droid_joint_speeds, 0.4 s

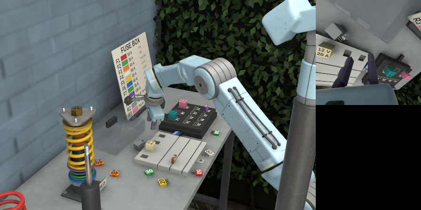R joints -18 49 -11 67 -5 58 85, 731 143 89, 24 4 -97, 97 -9 24, 37. Torso joints 395. Base. Camera -517 670 819, 82 -37 -44, -40 -91 1

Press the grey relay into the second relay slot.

[-0.35, 0.25, -0.10, -0.42, -0.66, 0.83, -0.54, 0.48, 0.000, 0.000, 0.000, 0.000]
